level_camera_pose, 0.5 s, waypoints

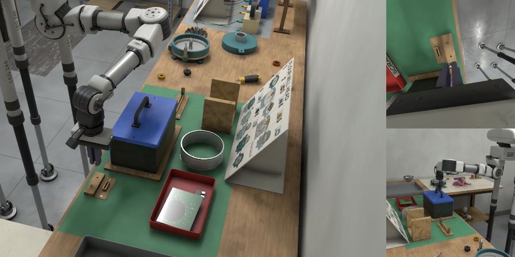R -237 874 874, 0 100 -1, -98 0 22, 8. Base. Camera 967, 4 64 77, 100 -7 0
R441718468500600499402500522008 B500500500

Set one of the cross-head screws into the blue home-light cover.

R444697471500600499400500506000 B499500500
